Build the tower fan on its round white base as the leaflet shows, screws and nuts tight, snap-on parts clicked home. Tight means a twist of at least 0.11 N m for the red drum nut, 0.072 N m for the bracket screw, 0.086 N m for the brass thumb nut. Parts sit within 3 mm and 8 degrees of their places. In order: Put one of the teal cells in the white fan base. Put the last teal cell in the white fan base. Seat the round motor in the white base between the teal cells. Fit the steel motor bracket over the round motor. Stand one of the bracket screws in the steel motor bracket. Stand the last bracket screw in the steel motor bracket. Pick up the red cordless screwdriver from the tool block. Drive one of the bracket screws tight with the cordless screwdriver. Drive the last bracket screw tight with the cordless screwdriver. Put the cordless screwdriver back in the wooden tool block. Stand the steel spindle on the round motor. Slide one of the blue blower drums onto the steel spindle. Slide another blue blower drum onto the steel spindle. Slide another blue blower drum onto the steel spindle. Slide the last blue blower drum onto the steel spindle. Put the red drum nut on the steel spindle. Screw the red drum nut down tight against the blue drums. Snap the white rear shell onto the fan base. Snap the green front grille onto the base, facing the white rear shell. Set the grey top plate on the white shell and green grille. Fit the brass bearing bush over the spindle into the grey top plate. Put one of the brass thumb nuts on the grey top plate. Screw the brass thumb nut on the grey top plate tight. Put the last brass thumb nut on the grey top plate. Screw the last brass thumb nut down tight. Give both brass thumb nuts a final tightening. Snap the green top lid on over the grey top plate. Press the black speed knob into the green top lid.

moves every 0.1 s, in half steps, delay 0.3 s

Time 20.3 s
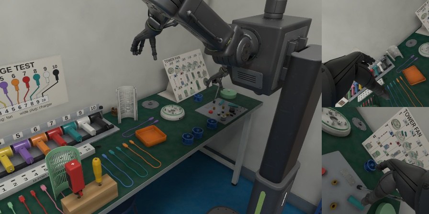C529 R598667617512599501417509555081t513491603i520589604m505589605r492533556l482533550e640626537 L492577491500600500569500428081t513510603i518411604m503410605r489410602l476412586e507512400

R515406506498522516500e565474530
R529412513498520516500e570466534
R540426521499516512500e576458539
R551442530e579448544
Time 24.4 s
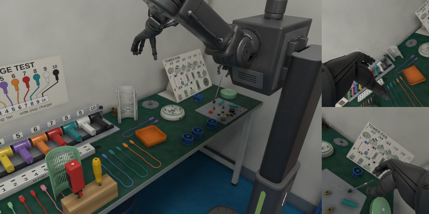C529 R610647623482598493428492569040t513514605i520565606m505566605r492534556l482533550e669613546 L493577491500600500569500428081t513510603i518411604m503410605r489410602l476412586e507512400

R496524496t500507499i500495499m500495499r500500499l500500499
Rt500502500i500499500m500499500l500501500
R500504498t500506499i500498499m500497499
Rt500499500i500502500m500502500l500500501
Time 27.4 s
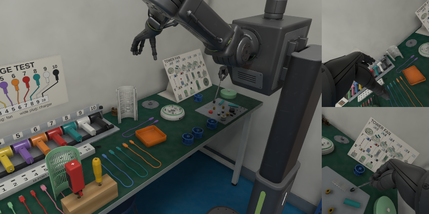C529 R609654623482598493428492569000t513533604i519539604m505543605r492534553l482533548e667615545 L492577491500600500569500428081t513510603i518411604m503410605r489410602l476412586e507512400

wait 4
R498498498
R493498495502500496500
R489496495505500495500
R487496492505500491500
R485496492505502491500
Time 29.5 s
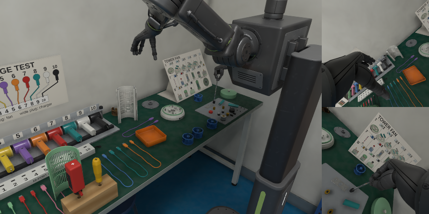C529 R602653620498600500428499569000t513533604i519539604m505543605r492534551l482534546e664616546 L492577491500600500569500428081t513510603i518411604m503410605r489410602l476412586e507512400

hold
Rt500503499
Rt500498499i501505501m500503500r500500501l500500501
Rt500489500i502514502m500513501r500500502
Rt500483500i502521501m500516500l500500501
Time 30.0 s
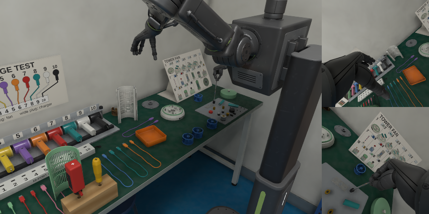C529 R601653620500600500428500569000t513533604i519539604m505543605r492534551l482534546e663617546 L492577491500600500569500428081t513510603i518411604m503410605r489410602l476412586e507512400

Ri500520500m500517500r500500502l500500501
Ri499516498m500513499l500500501
Ri498511498m500509499r500500502l500500501
Rl500500501
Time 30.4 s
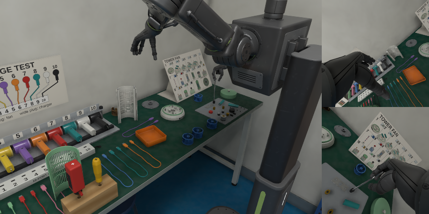C529 R601653620500600500428500569021t513522604i521554606m505556605r492534553l482534547e663617546 L492577491500600500569500428081t513510603i518411604m503410605r489410602l476412586e507512400

Rl500500501
Ri499500501m500499501
Ri499499501m500498500l501499501
Ri499498501m500497500r500499501
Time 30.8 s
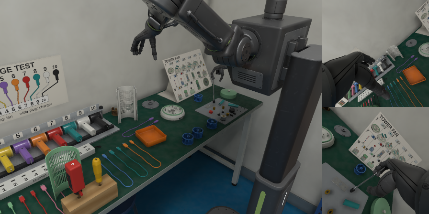C529 R601653620500600500428500569039t513516604i520568604m505568604r492534555l482534549e663617546 L492577491500600500569500428081t513510603i518411604m503410605r489410602l476412586e507512400

R500496498i500497501m500497501
R500482498i500497501m501497501
R500468498i500497501m501497501
R502454498m501497500
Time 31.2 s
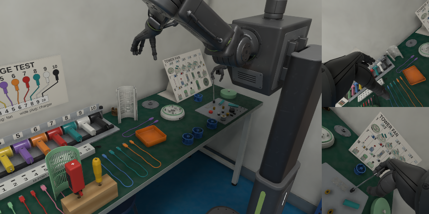C529 R601653620500600500428500569037t513516604i519566605m505566605r492534556l482533550e663617546 L492577491500600500569500428081t513510603i518411604m503410605r489410602l476412586e507512400

R502450496i500498500
R502448498
R500450498i500499499m500499499e512480518
R500464498e510482515
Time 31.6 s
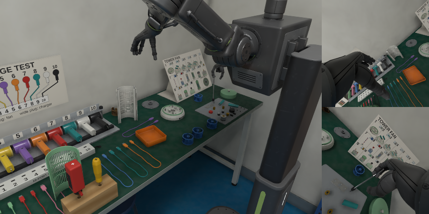C529 R601648620500600500428500569034t513516604i520563606m505563606r492533556l482533550e664616547 L492577491500600500569500428081t513510603i518411604m503410605r489410602l476412586e507512400

hold
hold
hold
Rm501501500
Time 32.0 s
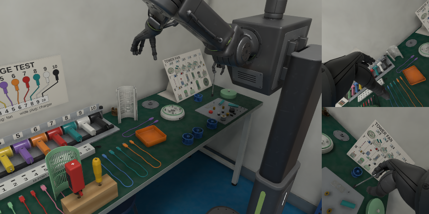C529 R601641620500600500428500569033t513516604i520562605m505562605r492533556l482533550e666613549 L492577491500600500569500428081t513510603i518411604m503410605r489410602l476412586e507512400

hold
Ri499501500
hold
hold
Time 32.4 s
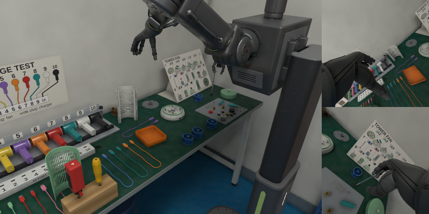C529 R601641620500600500428500569033t513516604i520562605m505562605r492533556l482533550e666613550 L492577491500600500569500428081t513510603i518411604m503410605r489410602l476412586e507512400

hold
hold
hold
hold
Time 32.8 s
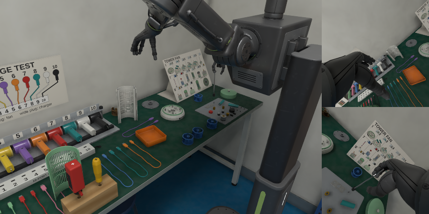C529 R601641620500600500428500569034t513516604i520563605m506563605r492533556l482533550e666613550 L492577491500600500569500428081t513510603i518411604m503410605r489410602l476412586e507512400

Rm500501500
hold
Ri500500501
hold
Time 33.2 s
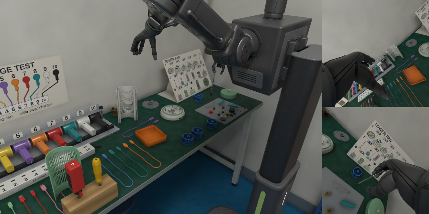C529 R601641620500600500428500569034t513516604i520563605m506563605r492533556l482533550e666613550 L492577491500600500569500428081t513510603i518411604m503410605r489410602l476412586e507512400

Ri500499500
Rm500499501
hold
hold
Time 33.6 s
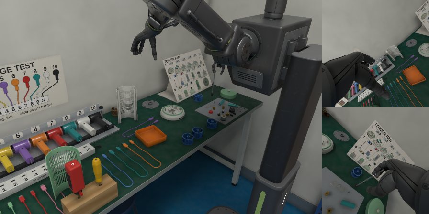C529 R601641620500600500428500569034t513516604i520563606m505563605r492533556l482533550e666613550 L492577491500600500569500428081t513510603i518411604m503410605r489410602l476412586e507512400

hold
Rt500503500i500495500m500494499
Rt500504500m500493499
Ri500494500
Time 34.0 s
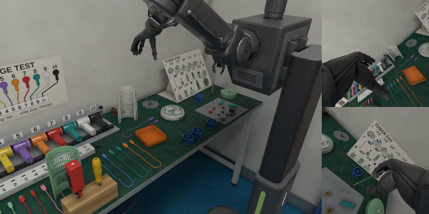C529 R601641620500600500428500569034t513516604i520562605m505563606r492533556l482533550e666613550 L492577491500600500569500428081t513510603i518411604m503410605r489410602l476412586e507512400

Rt500503501i500494500m500495500
Rt499503501i500494500m500495500
Rt499504500i500494500m500495500
Rt500505500i500494500m500494500
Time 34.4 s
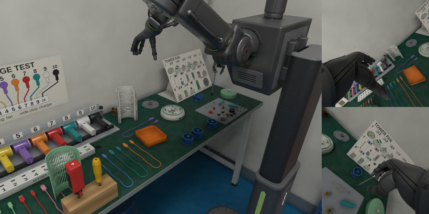C529 R601641620500600500428500569024t513520604i520557606m505556605r492533556l482533550e666613550 L492577491500600500569500428081t513510603i518411604m503410605r489410602l476412586e507512400

Rt500506500i500494500m500495500
Rt500505500i499493500m500494500
Rt500506500i499493500m500494500
Rt500506500m500494500
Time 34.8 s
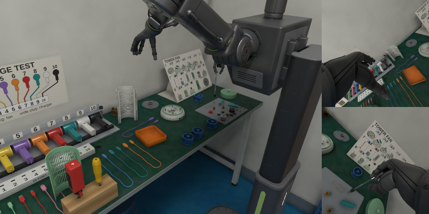C529 R601641620500600500428500569013t513525605i520549606m505550606r492533556l482533550e666613550 L492577491500600500569500428081t513510603i518411604m503410605r489410602l476412586e507512400

Rt500506500i500497499
Rt500506500
Rt500504499i500499500m500498499r500500499
Rt500504499r500500498l500500499
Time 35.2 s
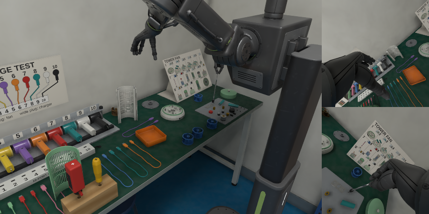C529 R601641620500600500428500569000t513531605i519541605m505543606r492533556l482533550e666613550 L492577491500600500569500428081t513510603i518411604m503410605r489410602l476412586e507512400

Rm500499499
Rt501504499m500499499
Rr500501499
hold
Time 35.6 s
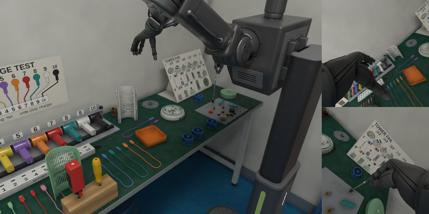C529 R601641620500600500428500569000t512534605i520541605m505541606r492533555l482533549e666613550 L492577491500600500569500428081t513510603i518411604m503410605r489410602l476412586e507512400

Rm500498499l500501499
hold
Rr500500499
hold
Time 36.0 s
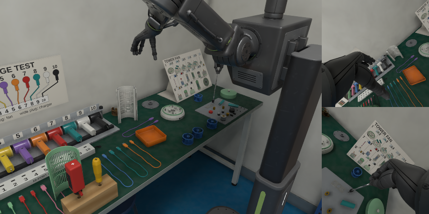C529 R601641620500600500428500569000t513534605i520542605m505542605r492534554l482533549e666613550 L492577491500600500569500428081t513510603i518411604m503410605r489410602l476412586e507512400

hold
hold
hold
hold
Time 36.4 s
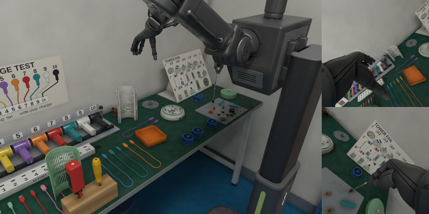C529 R601641620500600500428500569000t513534605i520542605m505542605r492534553l482534548e666613550 L492577491500600500569500428081t513510603i518411604m503410605r489410602l476412586e507512400

hold
hold
hold
hold
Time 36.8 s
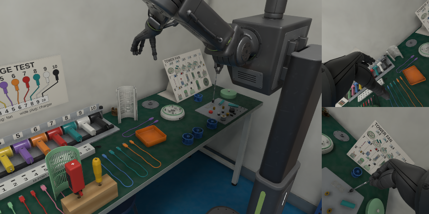C529 R601641620500600500428500569000t513534605i520542605m505542605r492534553l482534548e666613550 L492577491500600500569500428081t513510603i518411604m503410605r489410602l476412586e507512400

hold
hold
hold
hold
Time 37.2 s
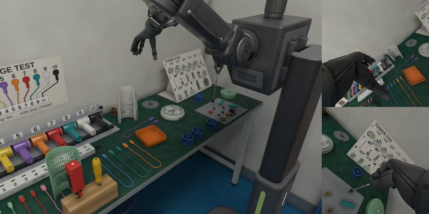C529 R601641620500600500428500569000t513534605i520542605m505542605r492534553l482534548e666613550 L492577491500600500569500428081t513510603i518411604m503410605r489410602l476412586e507512400

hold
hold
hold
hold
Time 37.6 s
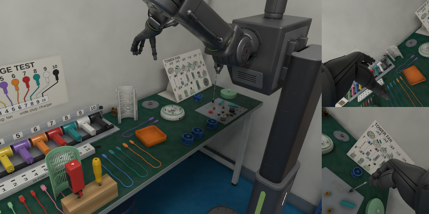C529 R601641620500600500428500569000t513534605i520542605m505542605r492534553l482534548e666613550 L492577491500600500569500428081t513510603i518411604m503410605r489410602l476412586e507512400

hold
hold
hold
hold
